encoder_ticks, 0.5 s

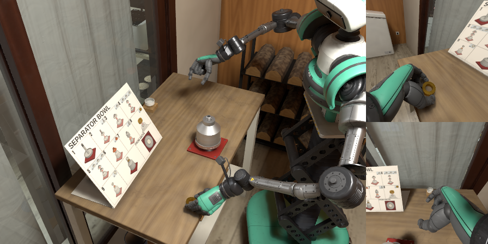R joints 49 70 -58 124 31 -56 113, 518 -202 1034, 37 52 -77, 82 -58 0, 34, tips 16 13 124, 16 80 126, 6 43 74, -10 40 66, -21 39 59. L joints 30 60 -67 98 -12 -43 152, 520 290 816, 55 -42 -73, -61 -79 0, 25, tips 15 -19 124, 15 -74 126, 6 -44 74, -10 -40 66, -21 -39 60. Torso joints 337. Base. Camera 493 1097 1846, 5 -78 -63, -100 -6 -2
2607,2844,1385,3461,2401,1410,3331,34,16,13,124,16,80,126,6,43,74,-10,40,66,-21,39,59,2387,2731,1286,3163,1912,1554,3777,25,15,-19,124,15,-74,126,6,-44,74,-10,-40,66,-21,-39,60,337,0,0,2048

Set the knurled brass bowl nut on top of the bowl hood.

2607,2844,1385,3461,2400,1410,3331,34,15,13,124,15,80,126,6,43,74,-10,40,66,-21,39,59,2387,2731,1286,3163,1912,1554,3777,6,15,-28,123,16,-63,124,6,-44,72,-10,-41,64,-21,-39,58,337,0,0,2048
